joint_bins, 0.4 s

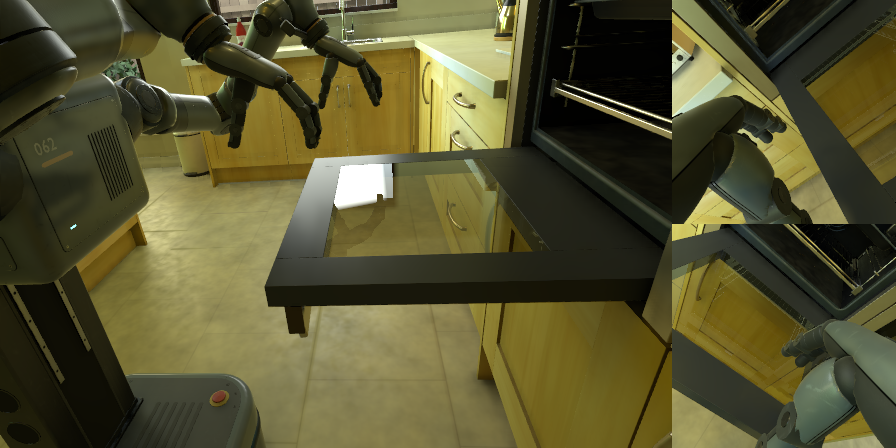R joints 101 52 -61 137 81 -101 105, 405 29 914, 1 -1 -100, 100 0 1, 96, tips 17 -13 122, 29 106 123, 6 107 125, -18 107 121. L joints 18 71 15 128 70 -98 35, 498 353 900, 0 0 -100, -100 0 0, 96, tips 17 13 122, 29 -106 123, 6 -107 125, -18 -107 121. Torso joints 395. Camera 552 -541 1058, -10 89 -45, 99 8 -8

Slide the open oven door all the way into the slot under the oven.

158 88 103 134 136 133 183 255 128 128 128 128 128 128 128 128 128 128 128 128 129 129 127 127 129 128 128 255 128 128 128 128 128 128 128 128 128 128 128 128 127
